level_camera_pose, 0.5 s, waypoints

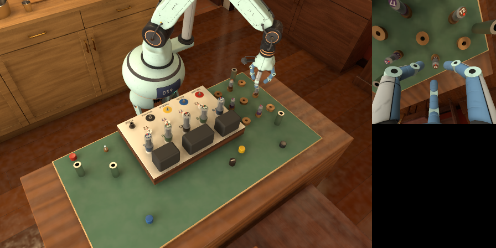R 354 887 1006, -1 100 0, 44 0 90, 46, tips 0 -31 147, 27 15 147, -27 15 146. Base. Camera 999, 2 77 64, 100 -3 0
R589722502499600500544500590046t500500500i500500500m500500500 B500500500

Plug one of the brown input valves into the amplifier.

R590724502500600500544500590046t500500499
